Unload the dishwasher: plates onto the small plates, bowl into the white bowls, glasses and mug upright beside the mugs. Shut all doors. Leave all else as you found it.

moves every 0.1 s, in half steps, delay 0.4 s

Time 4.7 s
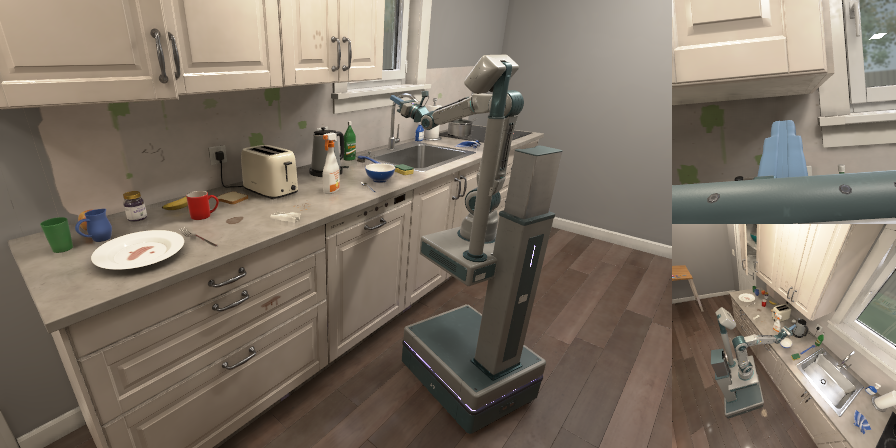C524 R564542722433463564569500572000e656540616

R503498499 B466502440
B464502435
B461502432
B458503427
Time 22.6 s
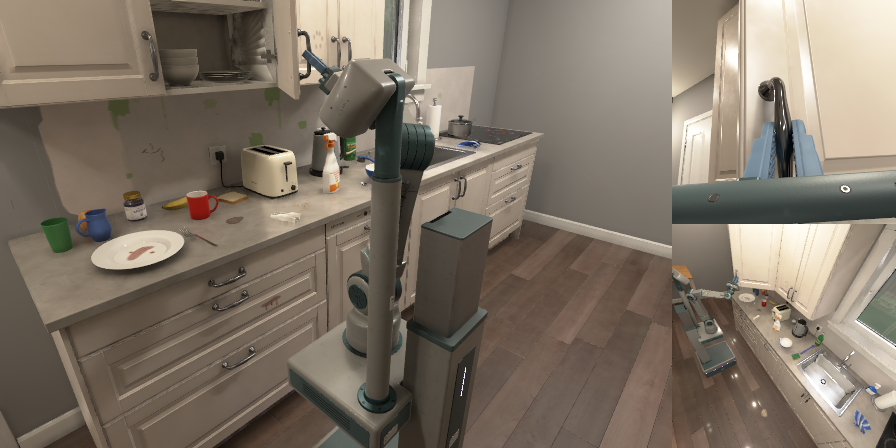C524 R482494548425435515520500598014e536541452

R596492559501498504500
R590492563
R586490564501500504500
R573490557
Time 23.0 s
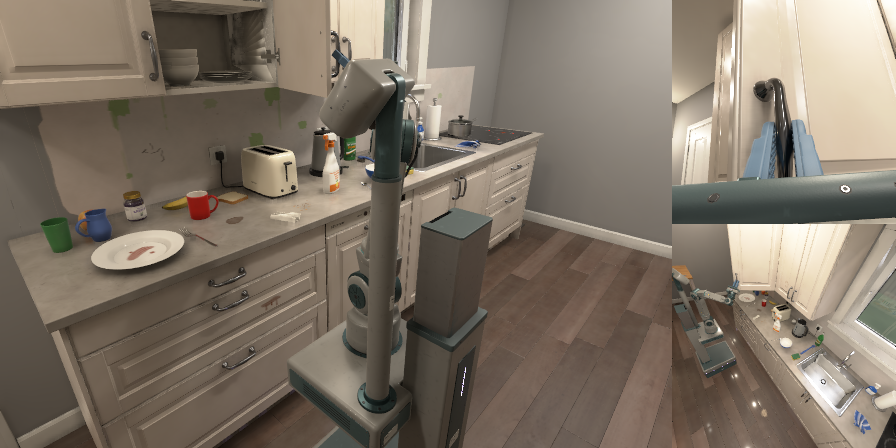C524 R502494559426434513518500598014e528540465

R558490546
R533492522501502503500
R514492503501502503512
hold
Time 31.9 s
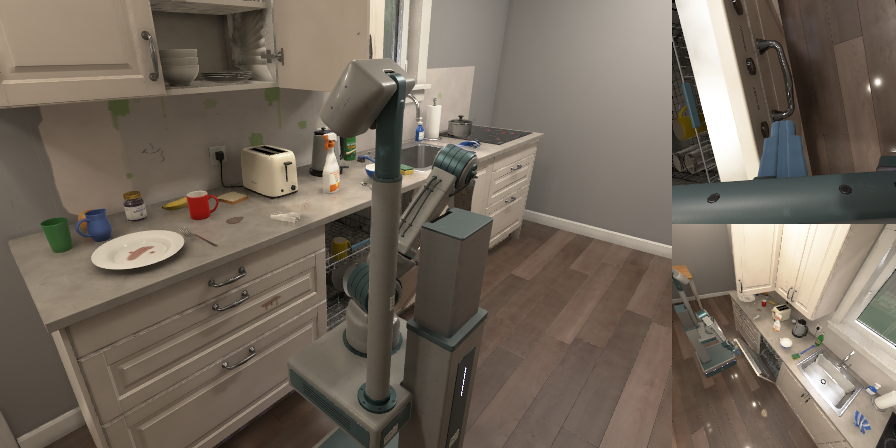C524 R590666586488585552550550429000e568559496

R376524503471502503500
R388558493465504503500
R406574484465508503500e464524560
R429574484472508501500
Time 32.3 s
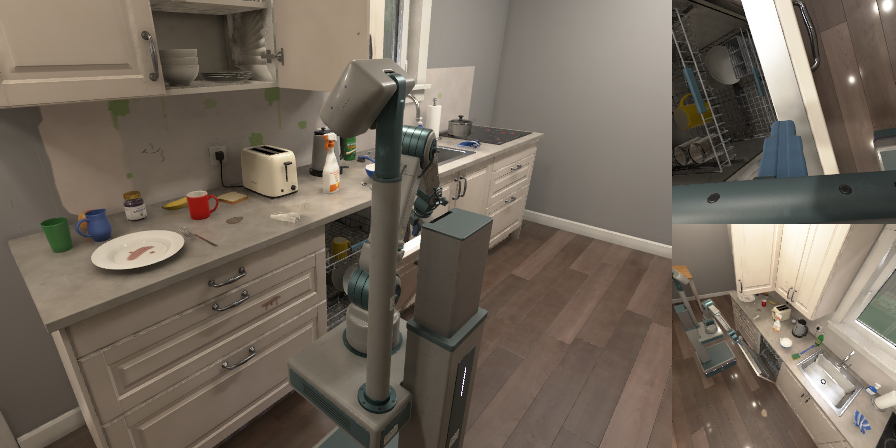C524 R566656587493591541547540421000e545550497

R451558487481508500500
R473532493491504501500
hold
hold
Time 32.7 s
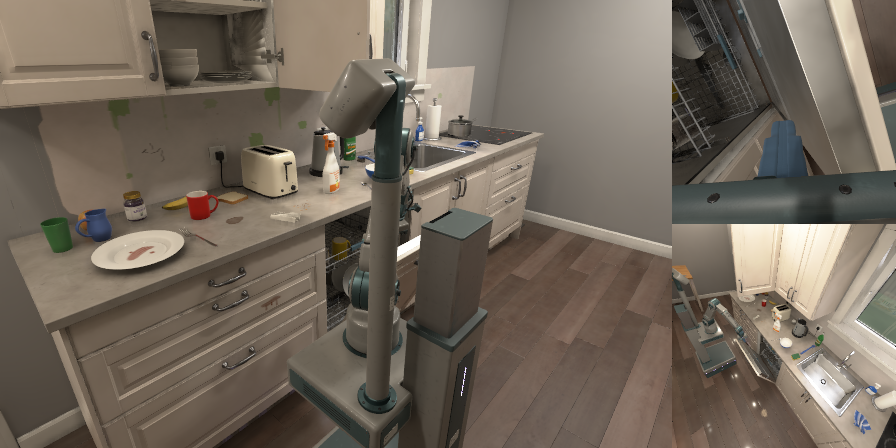C524 R546669585493598520543521412000e536554508

hold
R510508489
R523514476
R524516472
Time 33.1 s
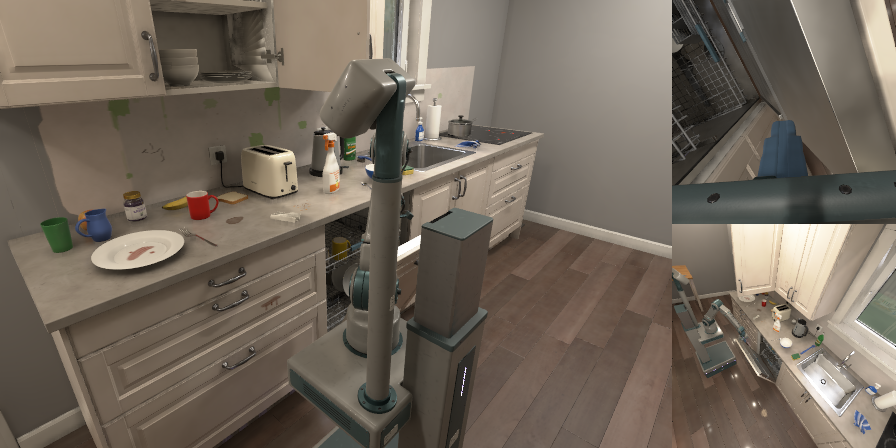C524 R543674584493598516541518411000e535556511

R521514478
R530522468498500499500
R543530456
R557542439
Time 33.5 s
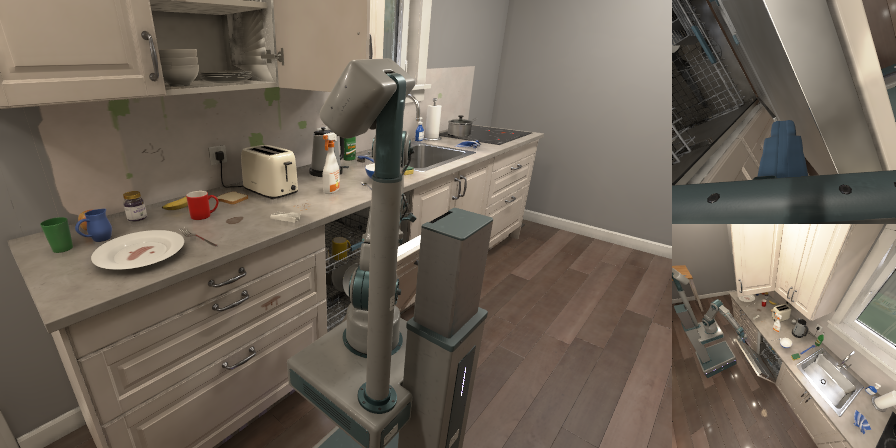C524 R546675581493598516541518411000e536556511

R564550431
R571556425496500501500
R568558426
R567560430
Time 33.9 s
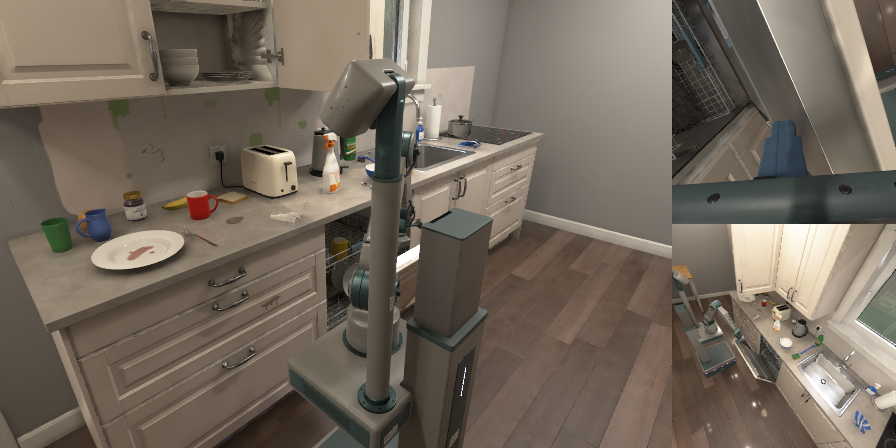C524 R553680574493598516542518411000e540556510

R564564431
R563568435499500497500
R562570437
R560572438498500499500
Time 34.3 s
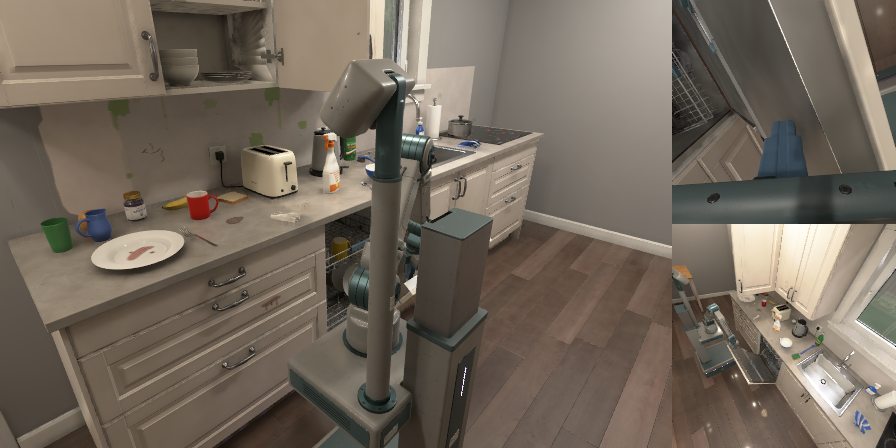C524 R567692560493599515542516411000e551558509

R560574438
R556576441498500499500
R555580445
R553584446498500499500
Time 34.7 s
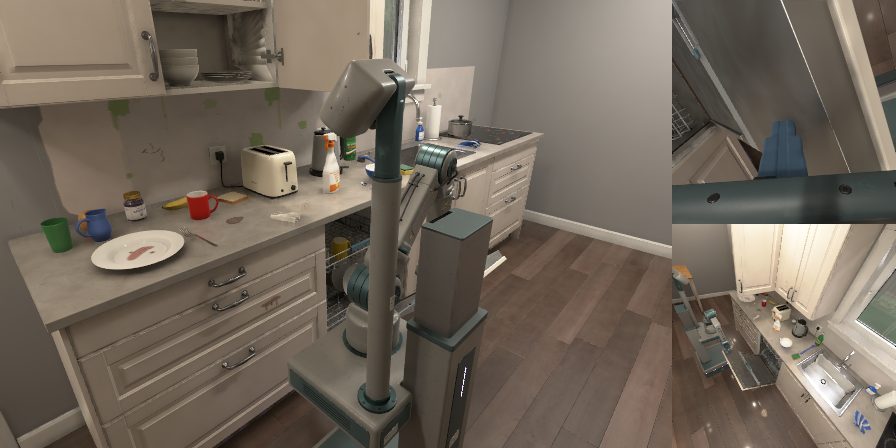C524 R582708545494599514542515410000e571568507

R550586448498500499500
R549588451499500497500
R546590453499500497500
R546592454
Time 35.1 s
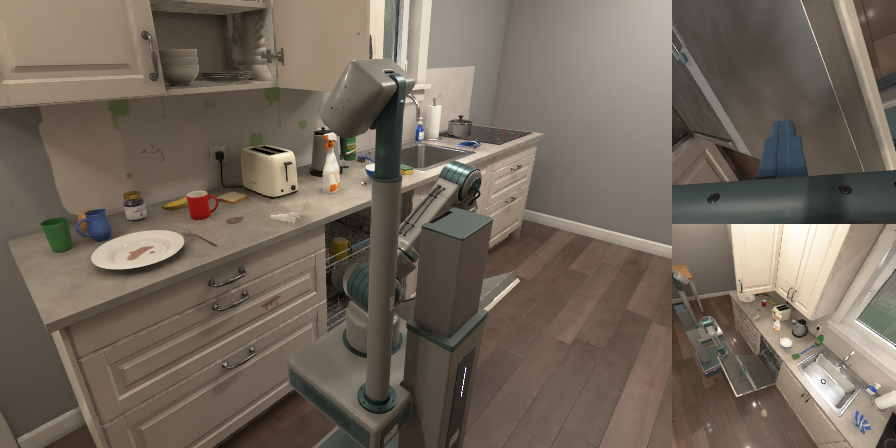C524 R593722535494599513542514410000e584578505

R543594456498500499500
R540596459
R536594464
R531582471499500497500
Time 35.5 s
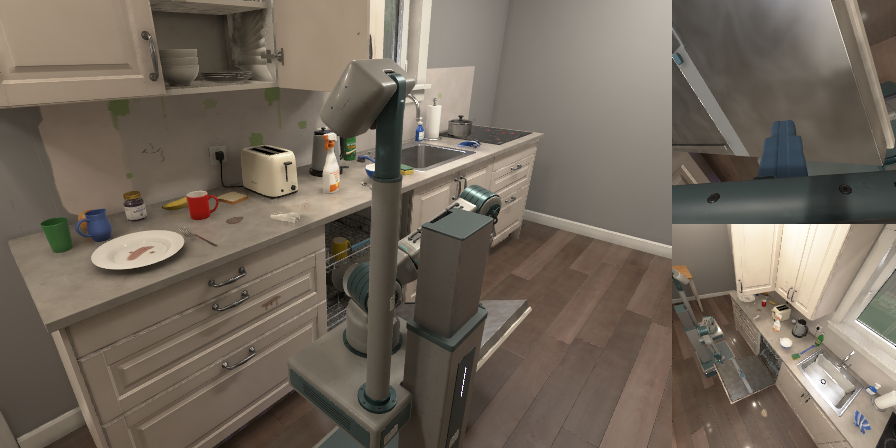C524 R603741524495599512542513410000e598594502

R525566477
R513538486
hold
hold
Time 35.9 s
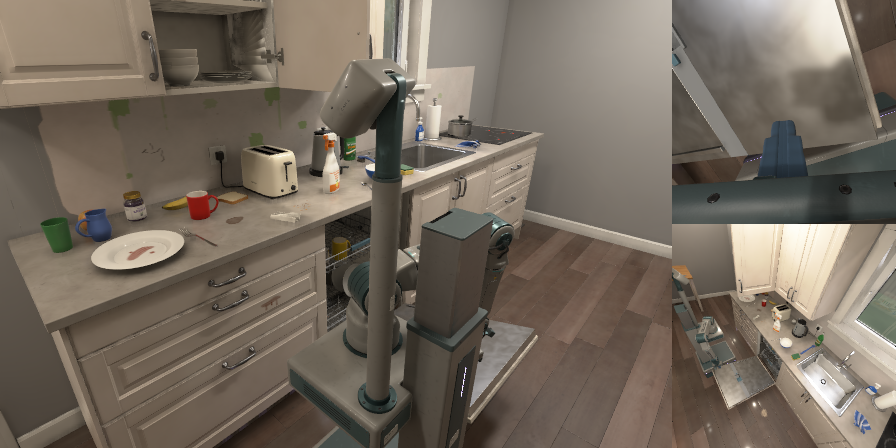C524 R612763516495599511542512410000e609618496

R499498502
hold
hold
R509530493
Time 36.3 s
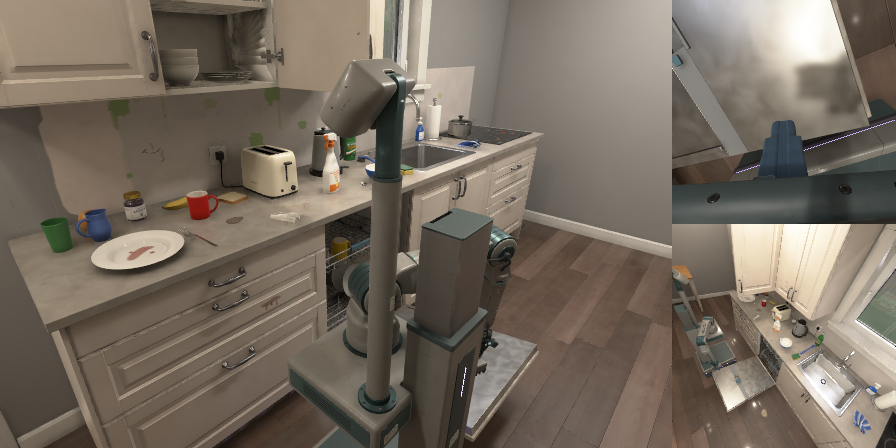C524 R613768514496599511542511410000e611622495

R519562483
R525586477498500499500
R527590478498500499500
R522580480
R516560484
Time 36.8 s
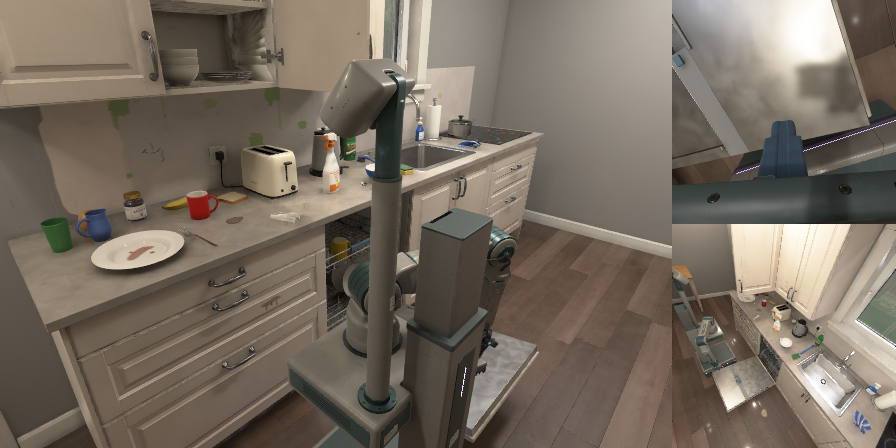C524 R615772513496599510542511410000e612628493

R509540493
R506530496
R506528496
R508536494
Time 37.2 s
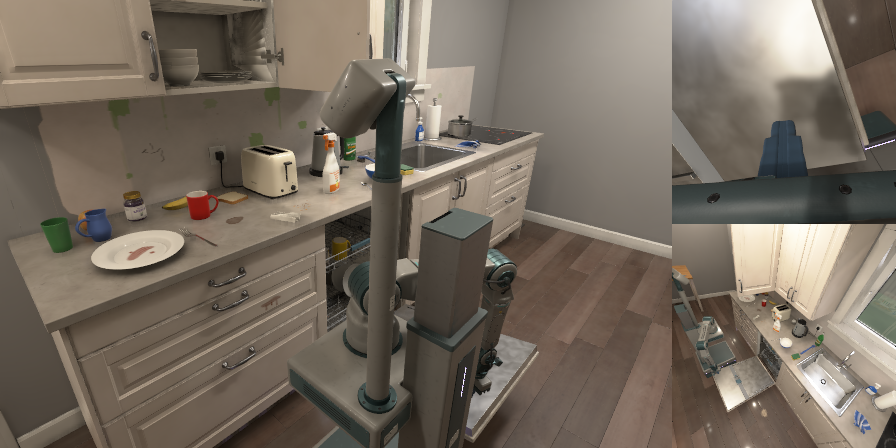C524 R620789509495599509542511410000e613645490

R509556493498500499500
R513574492
R514586490
R514588490
